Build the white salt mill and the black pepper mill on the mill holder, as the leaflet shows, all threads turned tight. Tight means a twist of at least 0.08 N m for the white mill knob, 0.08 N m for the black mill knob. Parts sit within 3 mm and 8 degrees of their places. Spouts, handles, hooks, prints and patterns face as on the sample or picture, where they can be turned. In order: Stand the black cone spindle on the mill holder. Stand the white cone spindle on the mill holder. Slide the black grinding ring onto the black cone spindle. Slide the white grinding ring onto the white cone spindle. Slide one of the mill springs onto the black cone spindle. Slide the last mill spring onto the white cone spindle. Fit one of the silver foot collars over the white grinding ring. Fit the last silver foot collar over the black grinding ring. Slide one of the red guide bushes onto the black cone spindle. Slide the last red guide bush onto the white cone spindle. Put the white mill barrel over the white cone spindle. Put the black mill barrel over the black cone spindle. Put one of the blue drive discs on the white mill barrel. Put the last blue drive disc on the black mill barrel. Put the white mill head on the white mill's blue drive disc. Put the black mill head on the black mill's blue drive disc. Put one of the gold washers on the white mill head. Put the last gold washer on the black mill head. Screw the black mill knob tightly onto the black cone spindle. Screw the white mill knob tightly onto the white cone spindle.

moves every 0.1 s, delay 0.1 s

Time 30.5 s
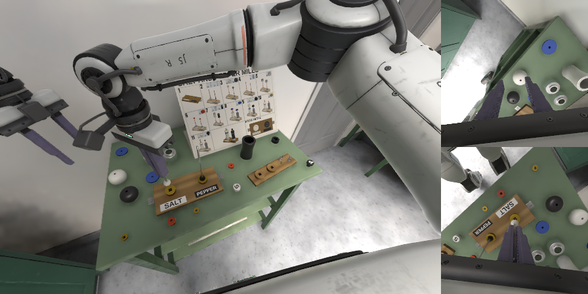C547 R460588308501600500409501542005e534509305 L396585322516598494533500594048e379517251

R500514500500501500500
R500509500
hold
hold
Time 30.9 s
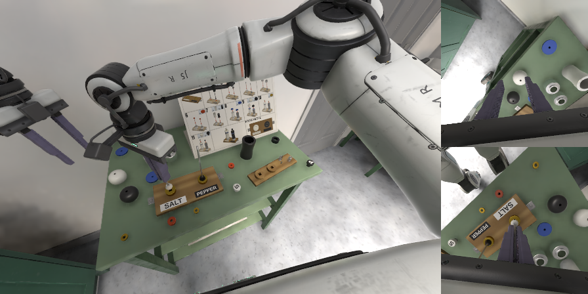C547 R460595308501600500410501543005e533512306 L396585322516598494533500594048e379517251

R500500500
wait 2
R500502500
R500504500
R500504500
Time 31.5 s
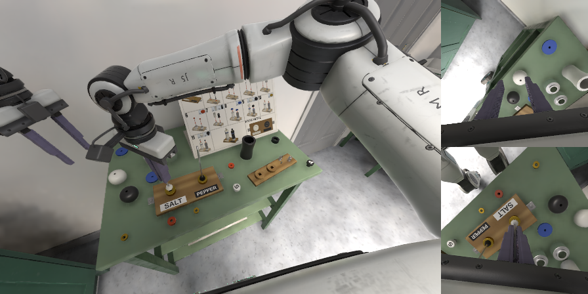C547 R460596308501600500410501543005e533512306 L396585322516598494533500594048e379517251

R500504500
R500505500
R500506500
R500505500
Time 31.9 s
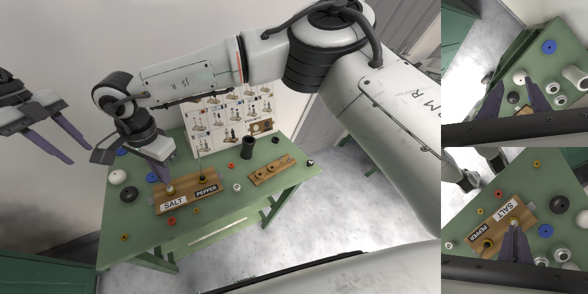C547 R460598308501600500410501543005e533513306 L396585322516598494533500594048e379517251

R500504500
hold
hold
hold
R500500500
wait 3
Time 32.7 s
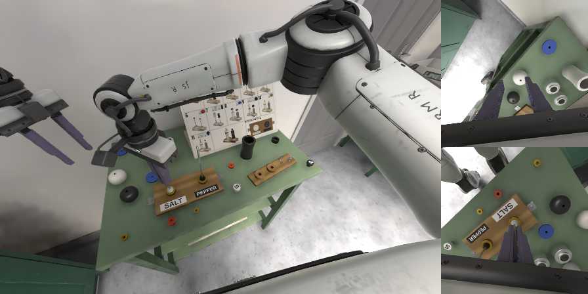C547 R460599308501600500410501543005e533514307 L396585322516598494533500594048e379517251

R500500500500500500535
hold
hold
hold
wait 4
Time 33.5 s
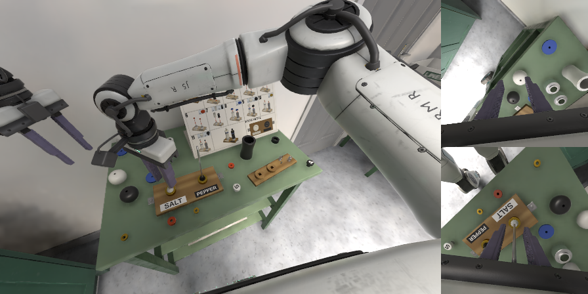C547 R460599308501600500410501543040e533514307 L396585322516598494533500594048e379517251

hold
hold
hold
hold
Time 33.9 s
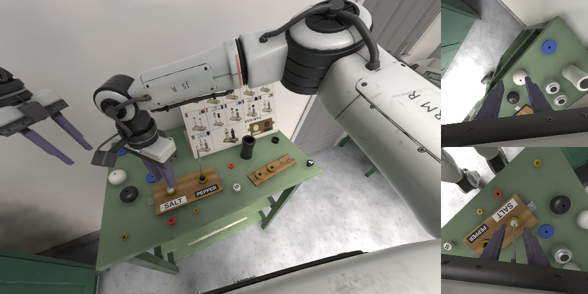C547 R460599308501600500410501543040e533514307 L396585322516598494533500594048e379517251

hold
hold
hold
R502499504500501500500
